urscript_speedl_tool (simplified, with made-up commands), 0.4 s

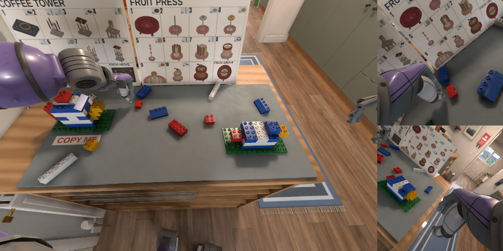R 406 274 185, 0 100 0, -23 0 97, 40, tips 15 19 124, 23 74 125, 6 75 125, -10 40 66. L -218 394 396, 0 100 0, -10 0 -99, 0, tips 15 -41 124, 17 -53 125, 7 -44 68, -10 -42 60. Base. Head 15 55. Camera 435, 0 82 57, 100 0 0

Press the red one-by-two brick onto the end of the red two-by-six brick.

right: speedl(in_tool([0.000, 0.000, 0.000, 0.00, 0.00, 0.00]), a=5)
right: rq_move(148)
right: set_thumb([0.000, 0.000, 0.000])
right: set_index([0.000, 0.000, 0.000])
right: set_middle([0.000, 0.000, 0.000])
right: set_ring([0.000, 0.000, 0.000])
left: speedl(in_tool([0.007, -0.001, 0.040, 0.00, 0.00, 0.00]), a=5)
left: rq_move(255)
left: set_thumb([0.000, 0.000, 0.000])
left: set_index([0.000, 0.000, 0.000])
left: set_middle([0.000, 0.000, 0.000])
left: set_ring([0.000, 0.000, 0.000])
set_base([0.000, 0.000, 0.000])
set_head([0.00, 0.00])
